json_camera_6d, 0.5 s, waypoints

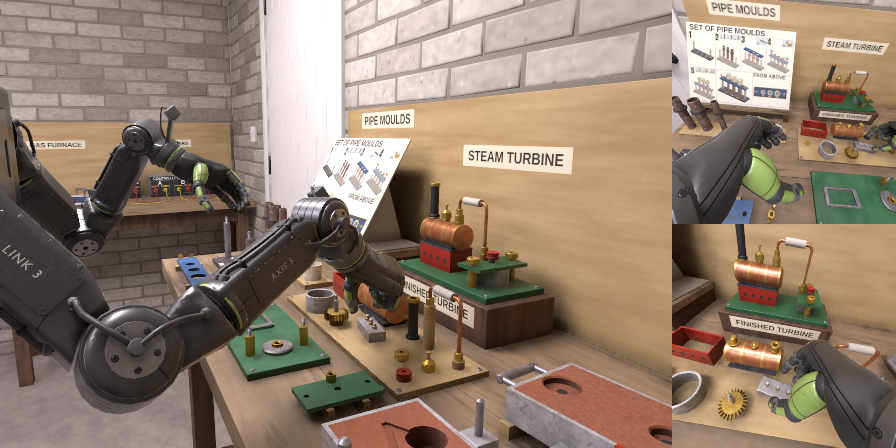R 57 135 818, -10 79 60, 97 -6 24, 25, tips 15 19 125, 15 74 126, 6 43 74, -10 40 66, -21 39 60. L -224 -40 1007, 46 83 -31, -71 14 -69, 70, tips 15 -4 124, 21 -90 125, 4 -89 125, -12 -90 122, -28 -92 108. Camera 1196, -1 -98 -18
{"right": {"position": [0.057, 0.135, 0.818], "rotation": [-0.222, -0.610, 0.761, 0.970, -0.058, 0.237], "gripper": 0.025, "thumb": [0.015, 0.019, 0.125], "index": [0.015, 0.074, 0.126], "middle": [0.006, 0.043, 0.074], "ring": [-0.010, 0.040, 0.066], "little": [-0.021, 0.039, 0.060]}, "left": {"position": [-0.224, -0.040, 1.007], "rotation": [0.535, -0.540, -0.650, -0.707, 0.135, -0.694], "gripper": 0.070, "thumb": [0.015, -0.004, 0.124], "index": [0.021, -0.090, 0.125], "middle": [0.004, -0.089, 0.125], "ring": [-0.012, -0.090, 0.122], "little": [-0.028, -0.092, 0.108]}}

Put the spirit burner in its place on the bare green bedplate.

{"right": {"position": [0.061, 0.171, 0.822], "rotation": [-0.221, -0.610, 0.761, 0.970, -0.058, 0.236], "gripper": 0.025, "thumb": [0.015, 0.019, 0.124], "index": [0.015, 0.074, 0.126], "middle": [0.006, 0.043, 0.074], "ring": [-0.010, 0.040, 0.066], "little": [-0.021, 0.039, 0.060]}, "left": {"position": [-0.224, -0.040, 1.007], "rotation": [0.535, -0.539, -0.650, -0.707, 0.135, -0.694], "gripper": 0.070, "thumb": [0.015, -0.004, 0.124], "index": [0.021, -0.090, 0.125], "middle": [0.004, -0.089, 0.125], "ring": [-0.012, -0.090, 0.122], "little": [-0.027, -0.092, 0.109]}}
